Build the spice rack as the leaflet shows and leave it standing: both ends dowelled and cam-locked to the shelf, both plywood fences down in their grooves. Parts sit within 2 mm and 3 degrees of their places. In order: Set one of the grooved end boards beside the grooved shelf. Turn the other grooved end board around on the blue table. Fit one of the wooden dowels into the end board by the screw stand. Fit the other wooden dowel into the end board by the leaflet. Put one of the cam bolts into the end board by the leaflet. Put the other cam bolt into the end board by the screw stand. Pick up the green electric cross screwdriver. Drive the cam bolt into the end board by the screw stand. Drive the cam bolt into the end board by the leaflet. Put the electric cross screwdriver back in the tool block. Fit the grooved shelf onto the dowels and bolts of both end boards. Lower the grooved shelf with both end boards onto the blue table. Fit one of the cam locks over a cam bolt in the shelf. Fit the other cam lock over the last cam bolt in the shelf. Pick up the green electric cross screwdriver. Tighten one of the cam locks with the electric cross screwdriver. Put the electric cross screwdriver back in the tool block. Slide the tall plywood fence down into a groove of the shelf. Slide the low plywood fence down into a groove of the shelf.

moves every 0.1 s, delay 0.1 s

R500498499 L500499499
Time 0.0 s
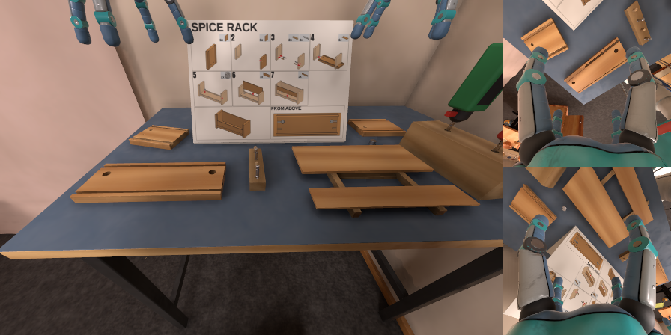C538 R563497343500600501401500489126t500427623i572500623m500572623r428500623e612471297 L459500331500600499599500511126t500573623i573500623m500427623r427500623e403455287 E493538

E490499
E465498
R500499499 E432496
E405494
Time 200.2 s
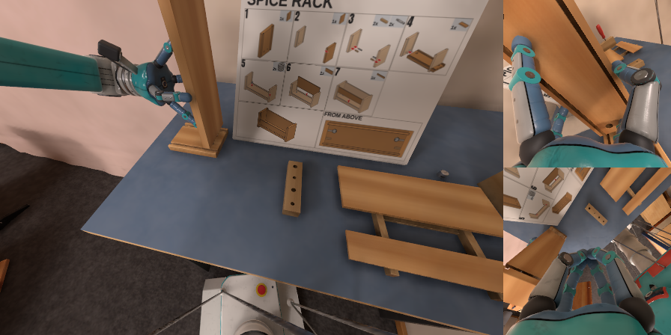C551 R513489310501600499469500405001t500493625i508500624m500507625r492500625e587449306 L477541332597500476476483404090t500551623i589500615m500448623r410500614e414503284 E495552

R447497526501495501500t500507496i493500496m500491496r508500496e445497502
R447497526501495501500t500506497m500492496r507500496e445497497
R450496525501496501500t500507496i492500496m500491495r509500495
R460497519501497501500m500491495
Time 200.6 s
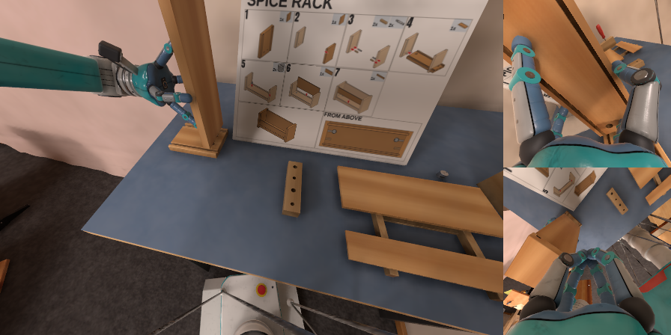C551 R489488322501600500476500403000t500494625i508500624m500507625r492500625e562447307 L477541332597500476476483404090t500551623i589500615m500448623r410500614e414503284 E495552

R473498513501498501500
R486498508
R494498503500499500500r508500496
R498498501
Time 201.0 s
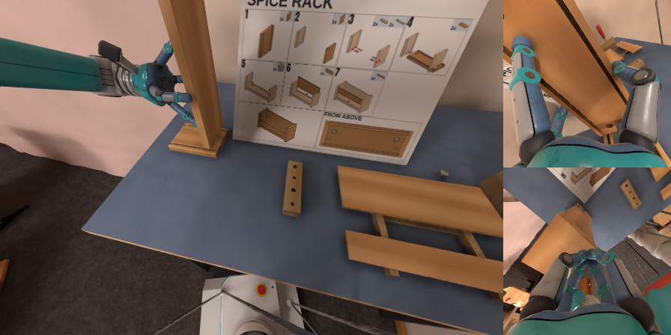C551 R479488327500600500478500402000t500494624i508500624m500506625r493500625e547446303 L477541332597499476476483404090t500551623i589500615m500448623r410500614e414503284 E495552

hold
Rt500506497
hold
Ri493500496
Rr507500496
hold
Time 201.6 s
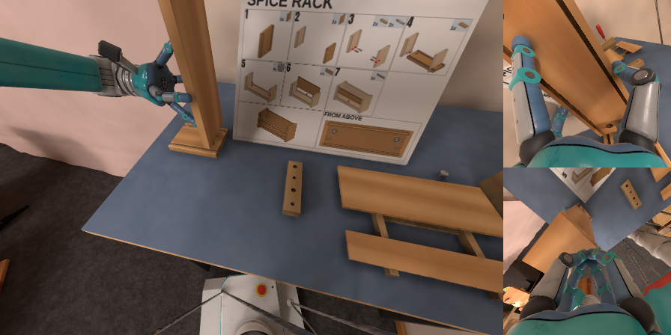C551 R479488327500600500479500402000t500494624i508500624m500506625r493500625e546446303 L477541332597499476476483404090t500551623i589500615m500448623r410500614e414503284 E495552

hold
L500498499
Rm500492495
hold
Rt500505496r507500496
Rm500492496 L500498499
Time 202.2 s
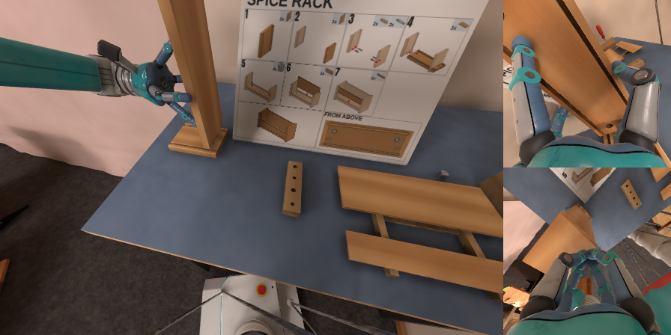C551 R479488327500600500479500402000t500494624i508500624m500506624r492500624e546446303 L477541332597500476476483404090t500551623i589500615m500448623r410500614e413503284 E495552

hold
Ri494500497
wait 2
Rr506500497
hold
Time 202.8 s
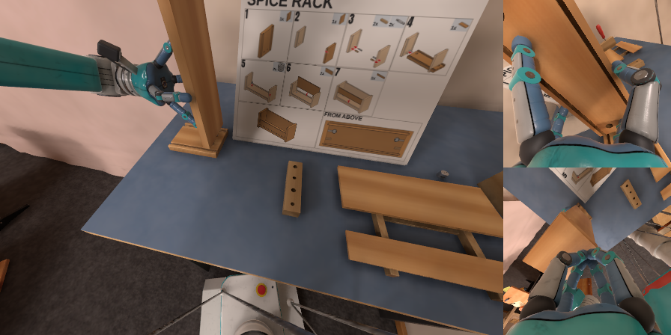C551 R479488327500600500479500402000t500494623i508500624m500506624r492500624e546446303 L477541332597500476476483404090t500551623i588500615m500448623r410500614e413503284 E495552

hold
R499501499m500493496 Lt500466492i496500503m500549484r504500503
R497504500 L500498499500500500500t500486499i498500501m500521498r502500501
R496506501 Lt500501500i499500500m500499500r501500500
R496507502501500501500t500505497 Lt500502500i500500499m500498500r501500500
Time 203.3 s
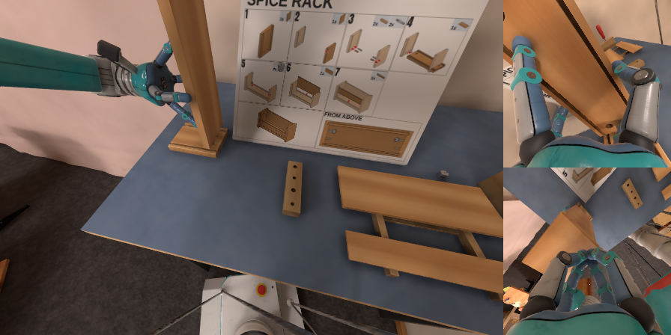C551 R478489328500600500479500402000t500494623i508500624m500507624r492500624e545447303 L477541332597499476476483404092t500552623i589500615m500447623r409500613e413503284 E495552

R497507502 Lt500503500i500500501m500497500r499500500
R497507502i495500497 Lt500503500i501500500m500497500r497500498
R496506502 Lt500507500i503500498m500494500r498500499
R497504501 Lt500505500i504500497m500496500r498500498
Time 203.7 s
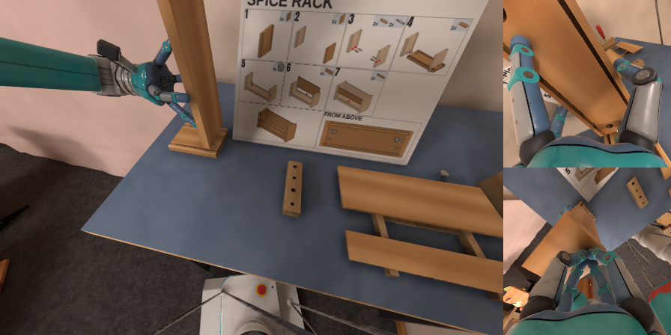C551 R476493329500600500479500402000t500494623i508500624m500506624r492500624e544449303 L477541332597499476476483404099t500556623i590500614m500444623r407500611e413502284 E495552

R499502500500501500500r505500497 Lt500503500i507500494m500498500r498500498
Li506500495r498500498
Lt500499500i506500495
R500502499t500504497 Li502500498r495500496
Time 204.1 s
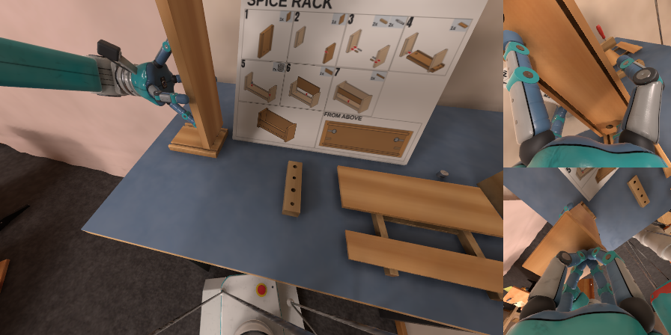C551 R475493330499600500478500402000t500494623i508500623m500506624r492500624e542449303 L477541332597499476476483404106t500560623i596500609m500441623r407500612e413503284 E495552

L500499499r496500497
R501504500
R500505500m500494497 Lr499500499
R500507499
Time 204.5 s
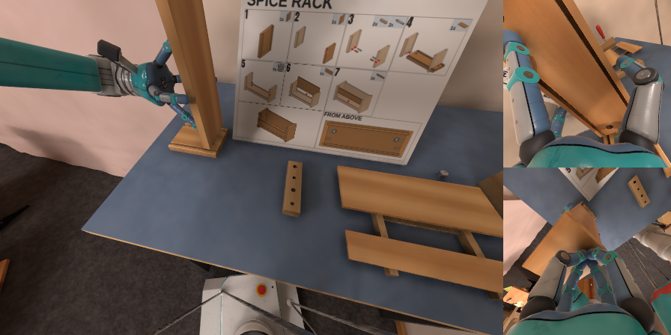C551 R475493330499600500478500402000t500493623i508500623m500506624r492500624e543449303 L477541332597500476476483404105t500559623i595500610m500441623r404500609e413503284 E495552

R500508499r505500497
R501509500
R500510500i496500497
R500511500
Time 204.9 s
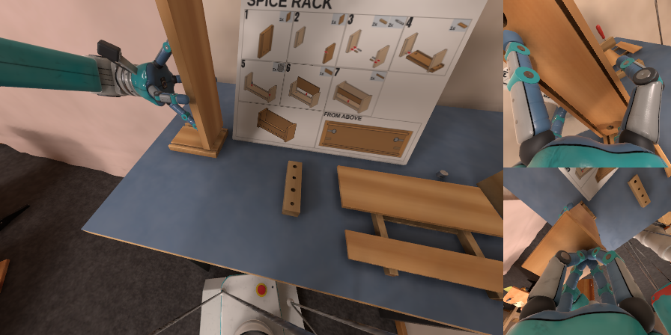C551 R475495330499600500478500402000t500493623i508500623m500506623r492500623e543450303 L477541332597500476476483404105t500559623i595500610m500441623r405500609e413503284 E495552

R500512501i496500498m500495497
R500513501t500510495i487500493m500486492r513500493
R500513501t500523484i470500476m500470475r530500476
R500514501t500532472i460500457m500459455r541500456
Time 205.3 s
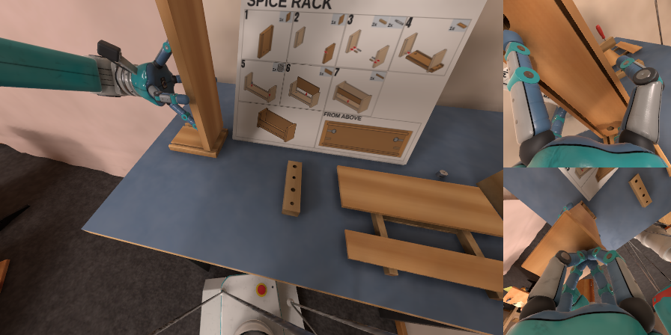C551 R475496330499600501478500402000t500494622i507500622m500505622r493500622e543451303 L477541332597500476476483404105t500559623i595500610m500441623r405500609e413503285 E495552

R500515501t500532471i459500455m500459453r541500454
R501516500
R501517500r541500455
R500518501m500459454
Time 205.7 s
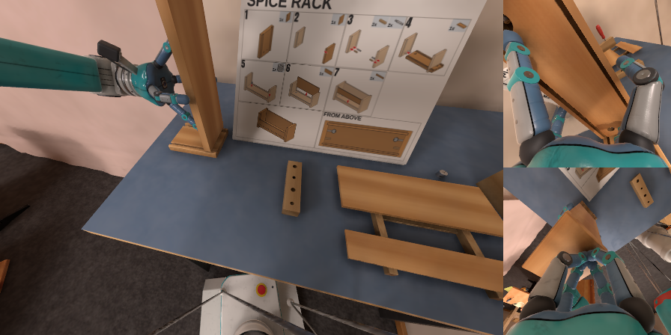C551 R475498330499600501478501402000t500496622i506500622m500504622r494500622e543452304 L477541332597500476476483404105t500559623i595500610m500441623r405500609e413503285 E495552

R500518500t500532472
R501518500
R501518501i459500455r542500454
R500519501t500532471
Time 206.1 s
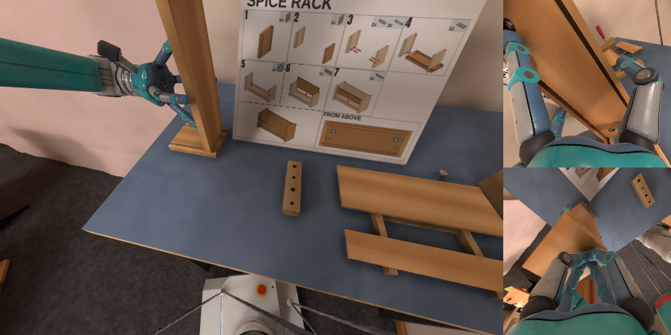C551 R475499330499600501478501403000t500496622i506500622m500504622r494500622e543453304 L477541332597500476476483404105t500559623i595500610m500441623r405500609e413503285 E495552

R500519500m500458453
R501519500
R501520501i459500454
R500521501
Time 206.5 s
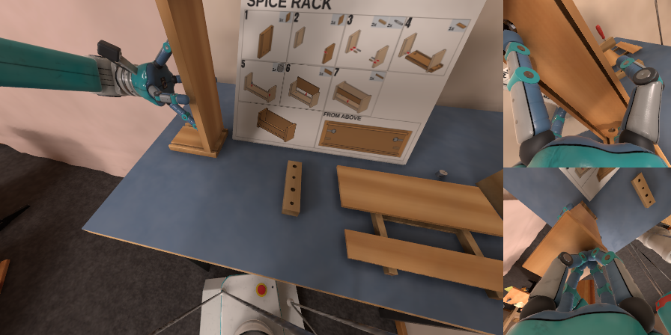C551 R475500330499600501478501403000t500496622i506500622m500504622r494500622e543453304 L477541332597500476476483404105t500559623i595500610m500441623r405500609e413503285 E495552

R500521501
R501522501
R501523501
R501524501
R499500502500500500500
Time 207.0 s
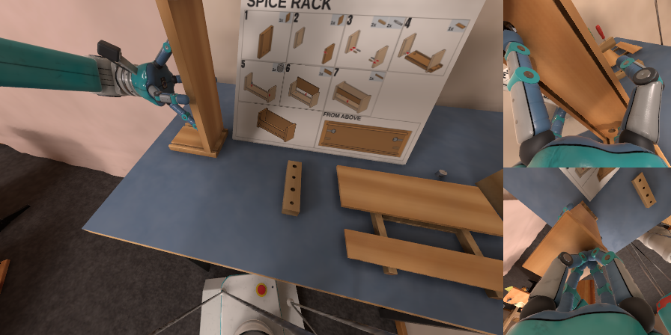C551 R475500330498600502478501403000t500496622i506500622m500504622r494500622e543454304 L477541332597500476476483404105t500559623i595500610m500441623r405500609e413503285 E495552

hold
R499502502m500458451r542500452
Rt500533470
hold
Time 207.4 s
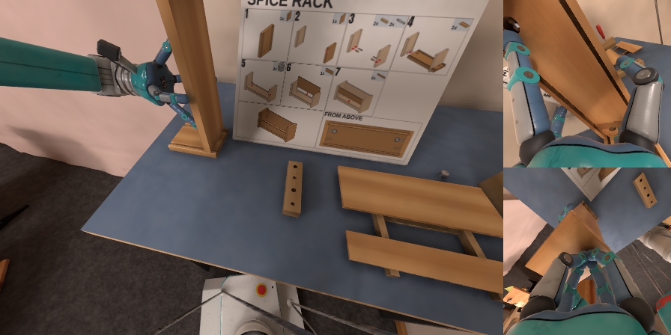C551 R475500330498600502478501403000t500496623i506500622m500504623r494500623e543453303 L477541332597499476476483404105t500559623i595500610m500441623r405500609e413502284 E495552

hold
hold
R501480499 L501499499503500499500t500498500i501500499m500503500
R501461499 L501500499507500498500t500495500m500506500
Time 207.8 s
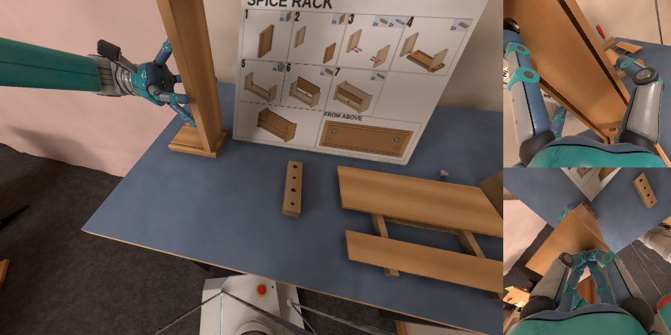C551 R475499330499600501478501403000t500496623i506500622m500504623r494500623e543454303 L477541332597499476476483404105t500559623i595500610m500441623r405500609e413502284 E495552

R500468499t500533469 L500499499508500498500
R500489498 L500499499507500499500m500506500
R500497499 L501499499504500499500t500498500m500506500
Lm500506500
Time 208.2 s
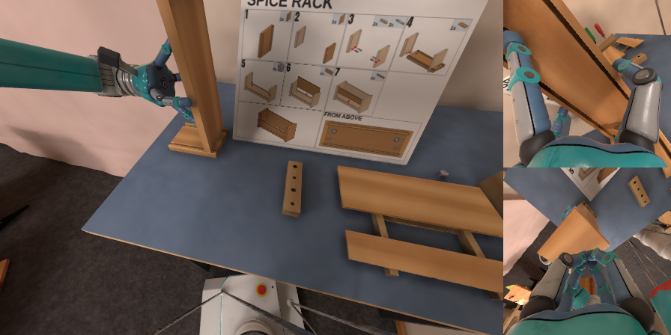C551 R475489330498600501478501403000t500496623i506500622m500504623r494500623e542448302 L477541332597500476476494403095t500555623i594500610m500446623r405500609e414503284 E495552

L500499499501500500500t500495501m500511501r499500499
Lt500479499i499500500m500533495r501500501
Rt500529475i463500463m500462460r538500461 Lt500464493i497500503m500551483r504500503
Rt500523482i469500473m500468471r532500472 Lt500459489i495500504m500555477r506500505
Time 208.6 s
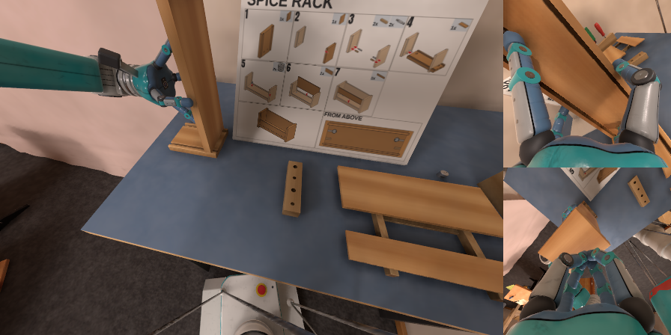C551 R475489330498600501478501403000t500496623i506500622m500504623r494500623e542448302 L477541332597500476476495403090t500553623i593500611m500450623r405500610e414503284 E495552

Rt500518487i476500482m500475480r525500481 Lt500457488i495500504m500556475r506500505
Rt500511493i485500491m500484489r516500490 Li494500504
Rt500504497i495500497m500494496r506500497 Lr506500505
Rt500503497i496500497m500495496r505500497 Li494500504r507500505
Rt500504497i495500497r505500497
Ri495500497
